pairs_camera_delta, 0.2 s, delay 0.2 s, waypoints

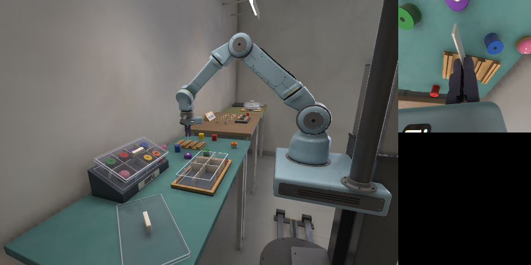R -58 8 996, 3 96 27, -100 4 -6, 2. Camera 375, -3 -96 -27

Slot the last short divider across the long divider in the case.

position x=+20 y=+26 z=-97 rotation rx=-0.6 ry=-19.9 rz=-5.7 grip=-2
